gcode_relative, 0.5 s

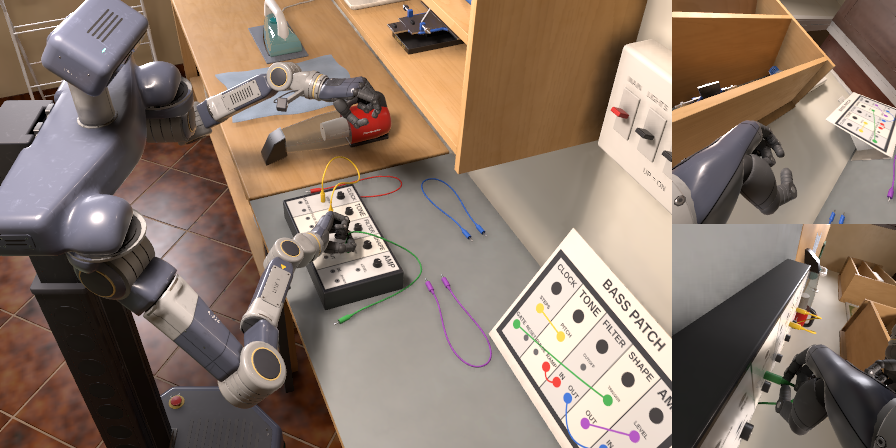R 475 158 940, 89 24 -40, -26 97 0, 0, tips 17 41 104, 20 53 107, 7 43 66, -10 41 59, -21 39 54. L 517 304 1166, 68 -30 -67, -61 28 -74, 8, tips 18 -30 107, 18 -64 108, 6 -43 74, -10 -41 66, -21 -39 60. Base. Camera 490 -1014 2053, -4 74 -67, 100 2 -3

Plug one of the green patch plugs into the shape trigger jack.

T1 G91 G1 X0.0 Y0.0 Z0.0 A0.0 B0.0 C0.0 S8.8
T1 M100 (thumb) 0.1 -2.9 0.5
T1 M100 (index) 0.0 3.4 0.8
T1 M100 (middle) -0.6 0.1 5.5
T1 M100 (ring) 0.1 -0.3 1.1
T1 M100 (little) -0.2 -0.7 3.9
